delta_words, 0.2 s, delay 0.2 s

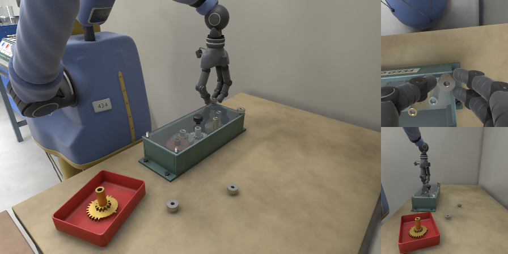R 81 358 874, 0 100 0, 78 1 63, 24, tips 0 -24 176, 15 23 178, -15 23 178. Base. Camera 1283, 0 48 88, 100 0 0

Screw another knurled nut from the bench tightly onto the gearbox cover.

R right 3 near 1 ccw 47 open 5t500498500i500503500m500502500 B500500500
